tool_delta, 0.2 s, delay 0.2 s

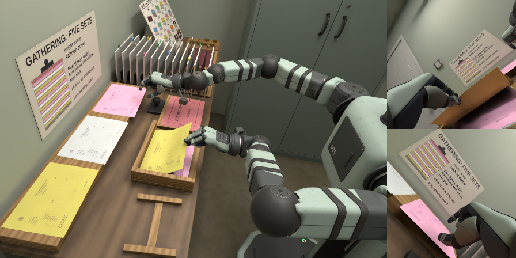R -118 530 845, -64 77 8, -76 -64 11, 16, tips 13 19 105, 13 59 105, 5 37 62, -8 34 55. L 45 520 581, -81 58 13, 59 80 12, 0, tips 12 -34 106, 14 -45 106, 5 -37 57, -8 -35 51. Base. Camera 610, 7 63 78, 99 -11 0

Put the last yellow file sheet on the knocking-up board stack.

R500500500500500500501t500500500i500500500m500500500r500500500 L492540517489498510501t500491497i501507498m500500501r500500500 B500500500
